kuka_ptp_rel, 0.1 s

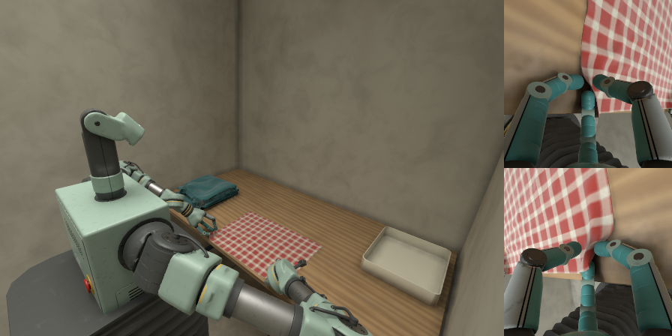R joints 60 65 -93 125 -160 41 33, 465 -204 826, 54 45 -71, -54 -46 -70, 19, tips 0 -18 147, 15 9 146, -15 9 146. L joints 72 63 -106 125 -164 41 43, 471 204 826, 54 -43 -72, 57 -45 69, 14, tips 0 15 146, 13 -7 146, -13 -8 147. Torso joints 354. Base. Camera -117 -600 1531, 68 64 -36, 69 -73 2

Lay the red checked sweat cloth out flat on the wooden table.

R: PTP_REL {A1 -0.02, A2 0.24, A3 0.00, A4 0.20, A5 0.01, A6 -0.04, A7 -0.02}
R: GRIP(23.2)
R: SET_index({index_x 1.2, index_y 0.4, index_z 0.1})
R: SET_middle({middle_x -1.3, middle_y 0.3, middle_z -0.1})
L: PTP_REL {A1 -0.61, A2 0.03, A3 0.70, A4 -0.06, A5 0.18, A6 0.14, A7 -0.48}
L: GRIP(19.9)
L: SET_thumb({thumb_x 0.0, thumb_y 1.5, thumb_z -0.2})
L: SET_index({index_x 1.6, index_y -1.2, index_z 0.2})
L: SET_middle({middle_x -1.9, middle_y -0.8, middle_z 0.4})
